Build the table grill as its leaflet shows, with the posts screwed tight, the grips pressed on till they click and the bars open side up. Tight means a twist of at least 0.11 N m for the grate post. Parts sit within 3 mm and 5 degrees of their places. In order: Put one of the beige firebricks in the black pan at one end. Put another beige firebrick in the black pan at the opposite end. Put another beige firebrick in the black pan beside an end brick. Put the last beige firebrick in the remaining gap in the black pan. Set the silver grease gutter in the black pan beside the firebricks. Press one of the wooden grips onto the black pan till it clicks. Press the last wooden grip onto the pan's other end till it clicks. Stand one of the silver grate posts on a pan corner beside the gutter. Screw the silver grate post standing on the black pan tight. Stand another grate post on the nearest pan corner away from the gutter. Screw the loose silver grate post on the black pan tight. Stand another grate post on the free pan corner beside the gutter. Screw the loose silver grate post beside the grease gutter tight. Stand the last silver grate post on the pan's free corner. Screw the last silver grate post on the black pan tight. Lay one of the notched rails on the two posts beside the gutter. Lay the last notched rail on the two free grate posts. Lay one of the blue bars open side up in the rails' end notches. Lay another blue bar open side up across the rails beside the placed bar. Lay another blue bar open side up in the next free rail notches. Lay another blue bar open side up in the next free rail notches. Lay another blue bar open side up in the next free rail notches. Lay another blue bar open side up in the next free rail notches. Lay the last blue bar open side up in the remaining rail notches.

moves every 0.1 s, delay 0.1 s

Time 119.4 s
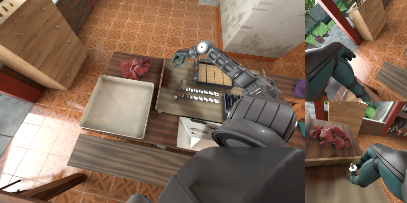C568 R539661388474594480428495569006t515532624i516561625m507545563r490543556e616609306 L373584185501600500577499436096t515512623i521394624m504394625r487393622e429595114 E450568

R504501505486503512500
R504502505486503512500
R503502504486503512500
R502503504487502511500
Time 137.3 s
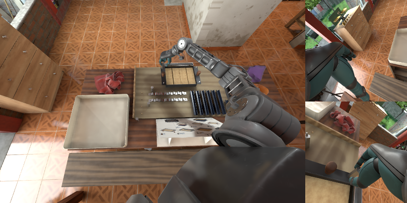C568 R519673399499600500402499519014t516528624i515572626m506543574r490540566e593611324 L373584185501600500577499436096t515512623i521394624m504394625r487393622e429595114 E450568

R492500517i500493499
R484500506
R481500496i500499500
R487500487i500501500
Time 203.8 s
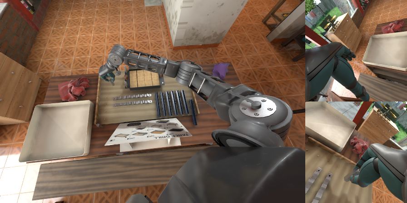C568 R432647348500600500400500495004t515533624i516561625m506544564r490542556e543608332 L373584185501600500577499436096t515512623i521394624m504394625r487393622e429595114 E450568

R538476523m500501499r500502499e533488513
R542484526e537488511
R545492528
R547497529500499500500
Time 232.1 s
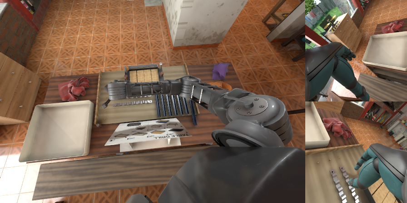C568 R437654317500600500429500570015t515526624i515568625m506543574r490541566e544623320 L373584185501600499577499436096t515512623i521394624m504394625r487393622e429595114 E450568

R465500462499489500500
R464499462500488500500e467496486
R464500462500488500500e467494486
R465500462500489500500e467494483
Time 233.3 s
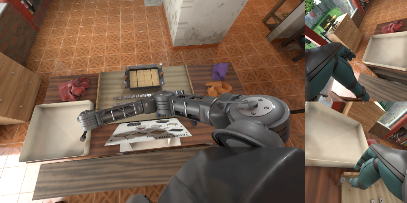C568 R404670281501600500408501540015t515526624i515568625m506543574r490541566e514622299 L373584185501600500577499436096t515512623i521394624m504394625r487393622e429595114 E450568

R501529500
R500517500
R500506500e500499502
hold
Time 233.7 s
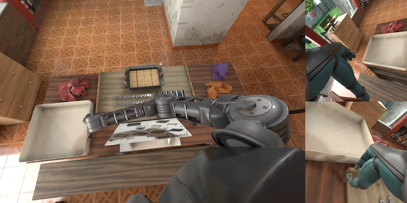C568 R404681281501600500408501540015t515526624i515568625m506543574r490541566e515625296 L373584185501600500577499436096t515512623i521394624m504394625r487393622e429595114 E450568

R500500501
hold
Re502505493
Re504510486
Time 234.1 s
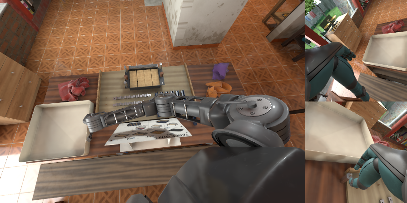C568 R404681281500600500408500540015t515526624i515568625m506543574r490541566e514624297 L373584185501600500577499436096t515512623i521394624m504394625r487393622e429595114 E450568

R500500499e505512481
Re505512480
R500501500500500500500e504510483
Re502505490
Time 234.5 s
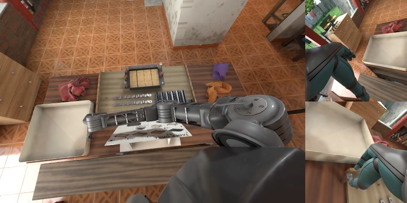C568 R404681281500600499408501540015t515526624i515568625m506543574r490541566e516629289 L373584185501600500577499436096t515512623i521394624m504394625r487393622e429595114 E450568

hold
R500499500
hold
hold
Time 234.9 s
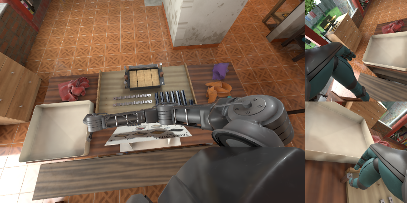C568 R404681281500600500408501540015t515526624i515568625m506543574r490541566e517630287 L373584185501600500577499436096t515512623i521394624m504394625r487393622e429595114 E450568

R500509499e500498504
R500517499e499497507
R501519500e498496508
R501517500e498495507
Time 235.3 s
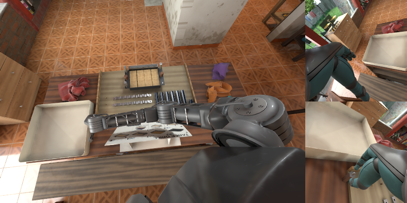C568 R405686280501600500408501540015t515526624i515568625m506543574r490541566e516629289 L373584185501600500577499436096t515512623i521394624m504394625r487393622e429595114 E450568

R500510500e498496505
hold
hold
Rt500505500i500495500
Rt500511500i501489500
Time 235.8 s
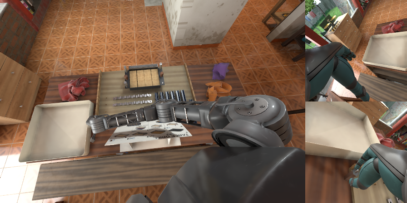C568 R404689280500600500408501540015t515526624i515568625m506543574r490541566e515628290 L373584185501600500577499436096t515512623i521394624m504394625r487393622e429595114 E450568

Rt500504500i501495500
Rt501505499i501494498m500500499r500500499
Rt501510497i502489496m500500497r500500497
Rt502516495i503485495
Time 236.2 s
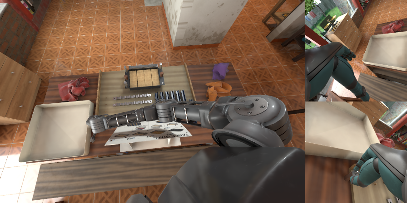C568 R405689280501600500408501540006t515531624i516561625m506543574r490541565e516628290 L373584185501600500577499436096t515512623i521394624m504394625r487393622e429595114 E450568

R500498500i502486495m500500497r500500497
R500485500t502516495i502485495m500500497r500500497
R499469500t501516495m500500497
R499458501m500500497r500500497
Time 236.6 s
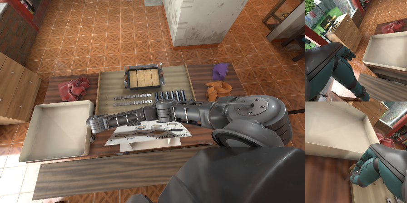C568 R405685280500600499408501540004t515533624i516561625m506544570r490541561e516628292 L373584185501600500577499436096t515512623i521394624m504394625r487393622e429595114 E450568

R499455501m500500497
R499454500t502515495m500500497r500501497
R499454499e494490510
R500453500m500500497r500501498
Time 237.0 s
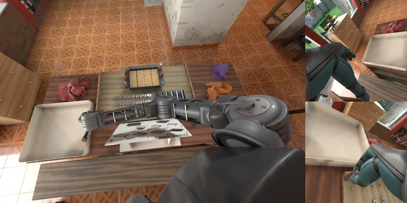C568 R404668280500600500408500540004t515533624i516561625m506544566r490541558e515626295 L373584185501600500577499436096t515512623i521394624m504394625r487393622e429595114 E450568

R503457503500500500500
R517470512500497500500m500501498r499501499
R532485524500493500500
R542496531500491500500
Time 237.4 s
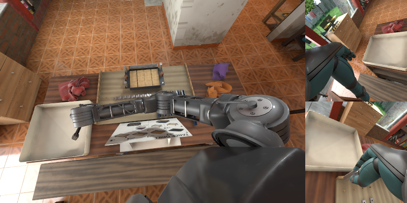C568 R409650284500600500407500537004t515533624i516561625m506544563r490542556e520624303 L373584185501600500577499436096t515512623i521394624m504394625r487393622e429595114 E450568

R544500532499491500500
R544501531499491499500e547501529
R544500532500491499500e547496528
R544500533500491500500
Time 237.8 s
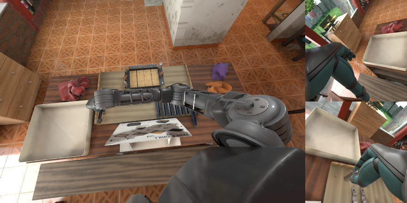C568 R428649298500600500403500524004t515533624i516561625m506545563r489543556e540625316 L373584185501600500577499436096t515512623i521394624m504394625r487393622e429595114 E450568

R544501532500490500500
R544501532500490499500
R544500533499491499500
R544500532499491500500
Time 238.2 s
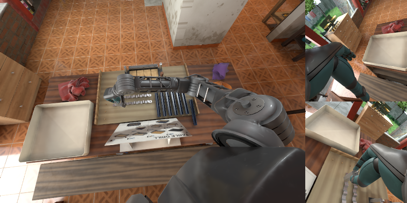C568 R445650311500600500401500511004t515533624i516561625m506545563r489543556e557622323 L373584185501600500577499436096t515512623i521394624m504394625r487393622e429595114 E450568

R545500532500491500500
R545500532500491500500
R544500533500491500500
R544500533500491500500
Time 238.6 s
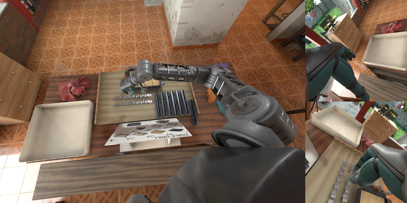C568 R465650325500600500400500497004t515533624i516561625m506545563r489543556e578613329 L373584185501600500577499436096t515512623i521394624m504394625r487393622e429595114 E450568

R544500532499491499500
R544500532499490499500
R544500532500490500500
R545501532500491500500
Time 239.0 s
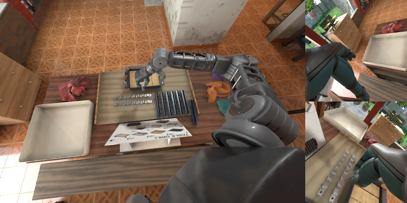C568 R484650339500600499401500483004t515533624i516561625m506545563r489543556e596597331 L373584185501600500577499436096t515512623i521394624m504394625r487393622e429595114 E450568

R545501532500491500500t503515495
R544500532500490500500
R543500531500490500500
R539504529500492500500
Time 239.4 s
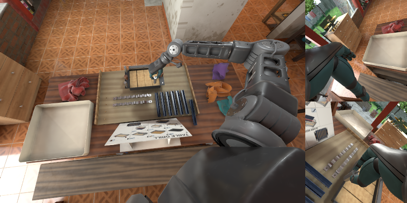C568 R504651354500600500405500469004t516533624i516561625m506545563r489543556e606580331 L373584185501600500577499436096t515512623i521394624m504394625r487393622e429595114 E450568

R533511524500493499500
R520524513
R507535504499498500500
R500536499e495536496
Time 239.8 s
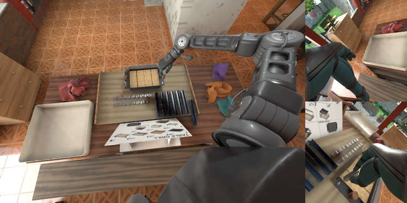C568 R517656364500600500408500460004t516533624i516561625m506545563r489543556e607575331 L373584185501600500577499436096t515512623i521394624m504394625r487393622e429595114 E450568

R499529499
R500516501
hold
hold
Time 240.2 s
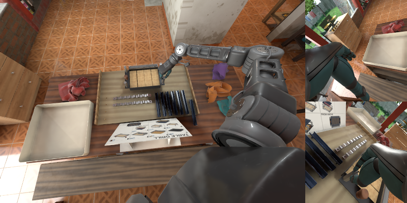C568 R517669364500600499409499459004t516533624i516561625m506545563r489543556e605587330 L373584185501600500577499436096t515512623i521394624m504394625r487393622e429595114 E450568

R500499500
hold
hold
R500500500
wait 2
R501500500
hold
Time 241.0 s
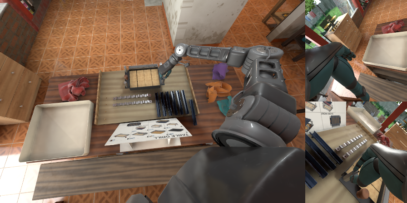C568 R517669364500600499409500459004t516533624i516561625m506545563r489543556e605587330 L373584185501600500577499436096t515512623i521394624m504394625r487393622e429595114 E450568

hold
R497499499502500498500
R496499499504500497500
R497501500
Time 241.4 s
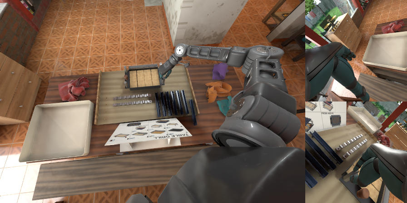C568 R517669364501600500409501459004t516533624i516561625m506545563r489543556e605587330 L373584185501600500577499436096t515512623i521394624m504394625r487393622e429595114 E450568

R499504500
R500507500
R500507500
hold
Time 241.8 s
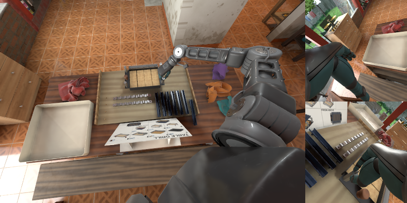C568 R516671364502600503409503459004t516533624i516561625m506545563r489543556e605589330 L373584185501600500577499436096t515512623i521394624m504394625r487393622e429595114 E450568

hold
hold
R500502500500519500500
R501502501501536501500
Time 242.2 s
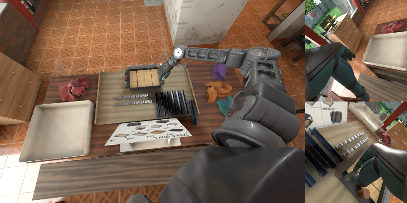C568 R516671364502600503407503463004t516533624i516561625m506545563r489543556e605589329 L373584185501600500577499436096t515512623i521394624m504394625r487393622e429595114 E450568

R501501500501534501500
R500501500501525501500
R500501500501521501500
R501501500501520501500
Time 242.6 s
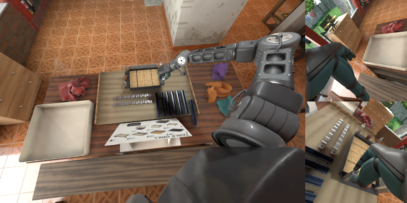C568 R516671364503600503400503508004t517533624i516561625m506545563r489543556e608575331 L373584185501600500577499436096t515512623i521394624m504394625r487393622e429595114 E450568

R500502500501518501500t500510497i501489496
R500502500500510501500t500503499i500497499
Rt500499500i500502500
R500501501500501500500t500497500i500504500
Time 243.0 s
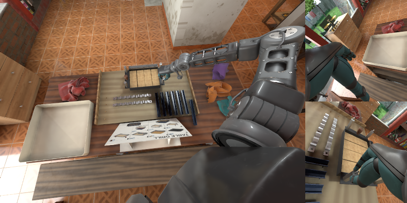C568 R516671364502600503404501527006t516532624i516561625m506545563r489543556e607570331 L373584185501600500577499436096t515512623i521394624m504394625r487393622e429595114 E450568

hold
R500500500t500498500
R500500500500498500500i500501500m500500501r500500501
R501500500500491499500i500501500m500499505r500499505
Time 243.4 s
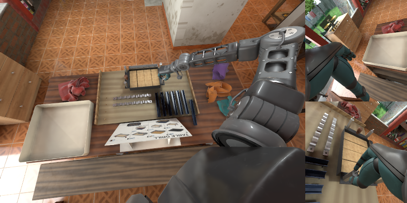C568 R516672364502600503404501528010t516529624i516565625m506545563r489543556e608571331 L373584185501600500577499436096t515512623i521394624m504394625r487393622e429595114 E450568

R500500500500485499500t499499500i499501500m500500506r501497506
R500500500499482499500m500500503r501498507
R500500500499481500500t499499500m500498504
R499500500499480500500m500498504r500500503
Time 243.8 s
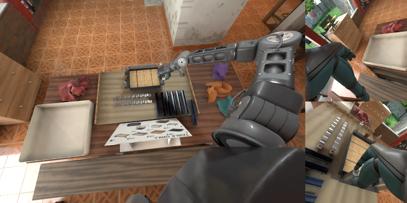C568 R517672364503600502400503506011t515528624i515566625m506544568r490540563e608574331 L373584185501600500577499436096t515512623i521394624m504394625r487393622e429595114 E450568

R499501501499483500500r500500502
R499504506498491502500m500500502e499525495
R498506508498497502500m500501502e498526494
R492504503e495521497
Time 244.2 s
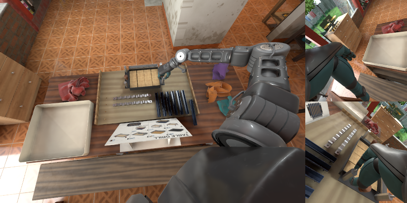C568 R516673366500600500401500486011t515528624i515566625m507542572r490540566e607586329 L373584185501600500577499436096t515512623i521394624m504394625r487393622e429595114 E450568

R487501496
R493500487m500501501
R502500482t501503500
R511501483t505506500
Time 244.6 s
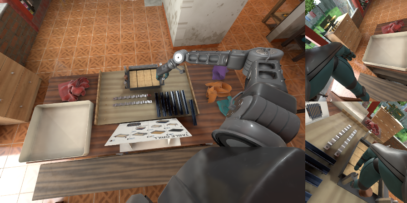C568 R513673363501600501401501486018t510522624i515566625m507543574r490540566e606588328 L373584185501600500577499436096t515512623i521394624m504394625r487393622e429595114 E450568

R515501490t507508500
R516500502t503504500
R513499512t500501500
R507500519t499499500
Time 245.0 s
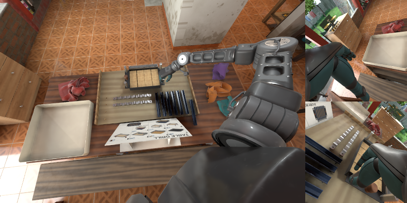C568 R520673362500600500401500486012t516529624i515567625m507544573r490540566e609577330 L373584185501600500577499436096t515512623i521394624m504394625r487393622e429595114 E450568

R499501521m499500501
R492501519500501500500
R486501509i500492499
R483501496i500497500
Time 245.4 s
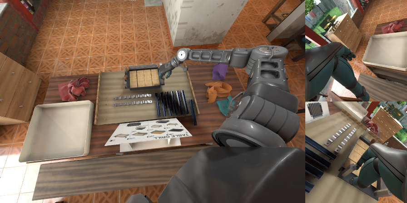C568 R517673368500600500401500486012t515528624i515567625m506543574r490540566e607586328 L373584185501600500577499436096t515512623i521394624m504394625r487393622e429595114 E450568

R486500488i500499500
R494500483i500501500
R502500481
R510501482
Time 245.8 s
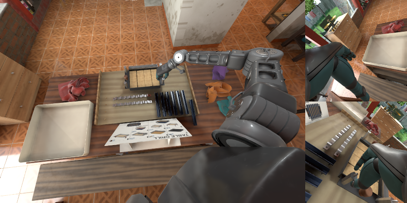C568 R514673362500600500401500486018t509522625i515566625m506544574r490540566e607586328 L373584185501600500577499436096t515512623i521394624m504394625r487393622e429595114 E450568

R515501489t508507499
R516500503t503504499
R513499513t500501500
R507500518t499499500
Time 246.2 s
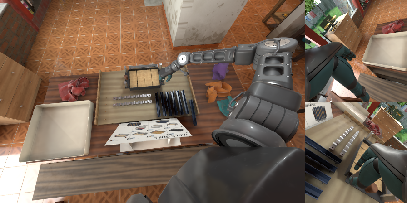C568 R519673361500600500401500486012t516528624i515567625m506544574r490540566e609579329 L373584185501600500577499436096t515512623i521394624m504394625r487393622e429595114 E450568

R500501520m501500501
R492501519i499494499
R486501510i499492499
R482501497
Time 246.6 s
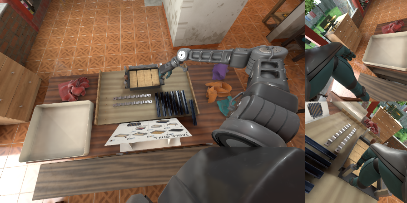C568 R517673368500600500401500486013t515527624i515567625m507544575r490540566e608586328 L373584185501600500577499436096t515512623i521394624m504394625r487393622e429595114 E450568

R486500488i500499500
R494500482i500501500
R503500481
R511501482t506505500
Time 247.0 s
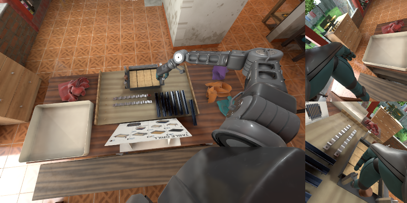C568 R513673363500600501401500486018t509522624i515566625m507544575r490540566e606588328 L373584185501600500577499436096t515512623i521394624m504394625r487393622e429595114 E450568

R515500489t507507500
R516499503
R513499513t500501500
R506501518t499499500m499500500
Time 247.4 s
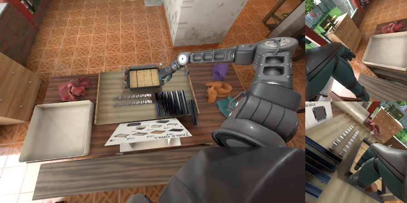C568 R519673361500600500401500486012t516528624i515567625m507544575r490540566e609578329 L373584185501600500577499436096t515512623i521394624m504394625r487393622e429595114 E450568

R499501519
R492501514i499494499
R489501504i500492499
R492500499
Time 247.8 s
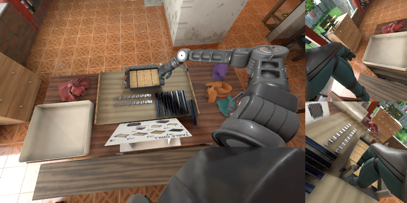C568 R517673366500600500401500486013t515527624i515568626m506544574r490540566e608585328 L373584185501600500577499436096t515512623i521394624m504394625r487393622e429595114 E450568

Ri500499500
Ri500501500
hold
R497501499
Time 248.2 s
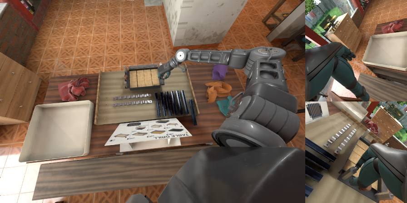C568 R516673366500600500401500486012t515527624i515566625m506544574r490540566e607587328 L373584185501600500577499436096t515512623i521394624m504394625r487393622e429595114 E450568

R491500498
R488500494
R493500487
R502500482
